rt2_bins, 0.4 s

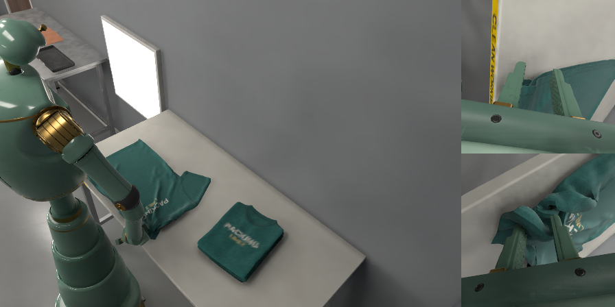R 230 -226 44, 44 47 -76, -7 86 50, 31. L 216 377 45, 57 2 -82, 82 0 57, 32. Base. Camera -224 -1188 1496, 53 51 -68, 72 -69 5

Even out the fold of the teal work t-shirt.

0 118 117 157 130 129 126 166 118 127 166 128 131 128 164 128 128 128
